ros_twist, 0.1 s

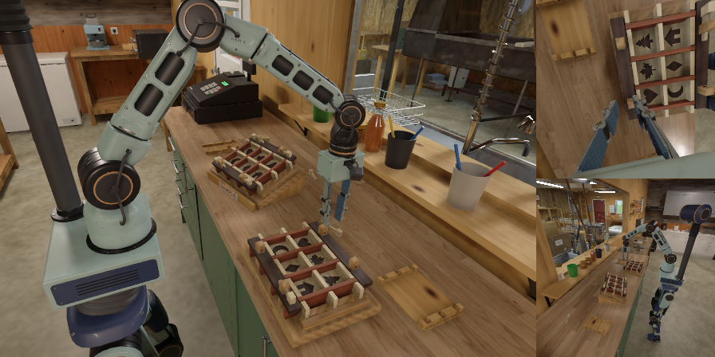R 534 -111 145, -1 0 -100, -100 -8 1, 32. Base. Camera 78 -686 650, 37 79 -49, 91 -41 2

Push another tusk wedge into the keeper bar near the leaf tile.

twist: {linear: {x: 0.175, y: 0.132, z: -0.050}, angular: {x: -0.01, y: 0.01, z: 0.10}}
gripper: {position: 0.032}
cmd_vel: {linear: {x: 0.000, y: 0.000}, angular: {z: 0.00}}
